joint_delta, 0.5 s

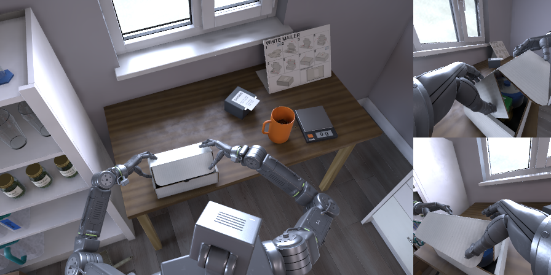R joints 35 46 -35 112 70 -40 47, 542 -91 180, 3 82 -57, 98 10 20, 81, tips 12 -10 103, 17 85 105, 3 89 105, -11 90 102, -24 88 86. L joints 41 41 -34 89 100 -52 -7, 577 124 142, -9 -70 -71, -83 45 -33, 62, tips 13 -2 105, 18 -77 105, 3 -77 106, -10 -77 102, -23 -78 91. Torso joints 638. Base. Camera -112 46 1261, 56 -12 -82, -26 -96 -3

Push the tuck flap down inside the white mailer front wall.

R528454475396551501416500i500503499m500500500r500499500l500500500 L500500499500500499500498t500500500i500500499m500504500r500501499l500500500 B500500500
